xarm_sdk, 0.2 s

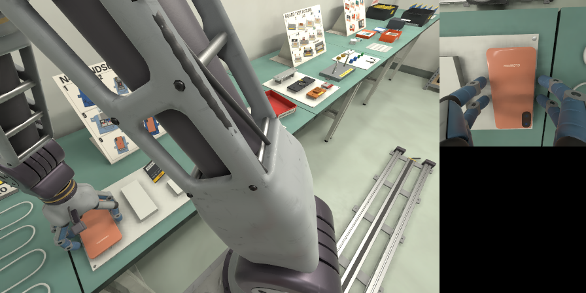R 661 221 27, 0 0 -100, 0 100 0, 85, tips 18 -50 146, 18 50 146, -18 50 147, -18 -50 146. Camera 288 135 519, 53 -48 -70, -67 -74 0
arm.set_servo_cartesian([660.7, 221.0, 26.8, -179.8, 0.1, 179.7])
arm.set_gripper_position(570)
arm.move_thumb(18.4, -50.2, 146.4)
arm.move_index(18.4, 50.3, 146.5)
arm.move_middle(-18.4, 50.3, 146.6)
arm.move_ring(-18.4, -50.3, 146.4)

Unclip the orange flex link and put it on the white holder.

arm.set_servo_cartesian([660.9, 221.1, 43.0, -179.8, 0.1, 179.7])
arm.set_gripper_position(571)
arm.move_middle(-18.4, 50.4, 146.6)
arm.move_ring(-18.4, -50.5, 146.4)
